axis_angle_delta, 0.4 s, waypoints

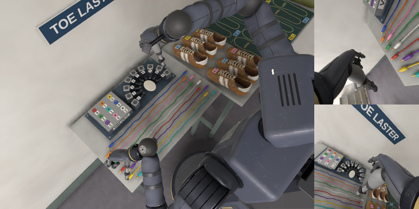R 508 8 455, 0 0 -100, 100 0 0, 72, tips 15 -12 123, 15 106 124, 6 43 74, -10 40 66, -21 39 60. L 365 376 128, -21 67 -71, -97 -24 6, 72, tips 15 12 123, 15 -106 124, 6 -43 74, -10 -40 66, -21 -39 60. Base. Camera 110 329 1056, 35 -29 -89, -69 -73 -3

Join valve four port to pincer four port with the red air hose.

right position: -0.2 0.4 -0.4; rotation: 0.62 0.67 0.40 1.3; gripper: 7.1; thumb: 0.0 0.0 0.0; index: 0.0 0.0 0.0; middle: 0.0 0.0 0.0; ring: 0.0 0.0 0.0; little: 0.0 0.0 0.0
left position: 1.8 -7.2 2.3; rotation: 0.63 -0.18 -0.76 12.1; gripper: 7.1; thumb: 0.0 0.0 0.0; index: 0.0 0.0 0.0; middle: 0.0 0.0 0.0; ring: 0.0 0.0 0.0; little: 0.0 0.0 0.0
base: 0.0 0.0 0.0
